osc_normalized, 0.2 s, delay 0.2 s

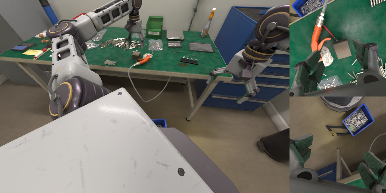R 497 102 148, 0 0 -100, 0 100 0, 112. L 472 706 110, 1 0 -100, -61 79 -1, 80. Camera 70 65 465, 37 50 -78, 80 -60 0

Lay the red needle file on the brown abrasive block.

[0.000, 0.000, 0.000, 0.000, 0.000, 0.000, -1.00, 0.002, 0.000, -0.009, -0.001, -0.006, -0.001, -0.43]
